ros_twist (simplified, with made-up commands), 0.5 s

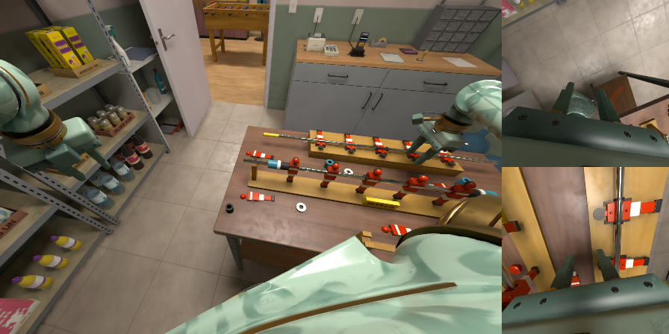R 273 -717 96, 1 0 -100, 88 -47 1, 43. L 500 219 213, 19 6 -98, 32 -95 0, 42. Base. Head -23 50. Camera 126 -30 521, 59 -25 -77, -39 -92 0

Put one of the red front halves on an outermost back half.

right_twist: {linear: {x: -0.169, y: -0.074, z: -0.044}, angular: {x: 0.01, y: -0.01, z: 0.14}}
right_gripper: {position: 0.043}
left_twist: {linear: {x: 0.000, y: 0.000, z: 0.000}, angular: {x: 0.00, y: 0.00, z: 0.00}}
left_gripper: {position: 0.043}
cmd_vel: {linear: {x: 0.000, y: 0.000}, angular: {z: 0.000}}
head: {pan: 0.00, tilt: 0.00}
